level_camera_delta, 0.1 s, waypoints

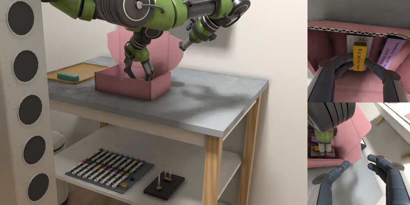R 114 194 1194, -30 35 89, 55 -70 46, 41, tips 0 -30 145, 12 29 147, -12 29 147. L -42 369 1258, 11 97 21, -88 0 47, 21, tips 0 20 145, 12 -19 146, -12 -18 146. Base. Camera 1170, 1 34 94, 100 -2 0

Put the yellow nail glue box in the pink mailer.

R500500500500500499499t500500500i500499500m500500500 L500501500500499500506t500504500i500497500m500497500 B500500500
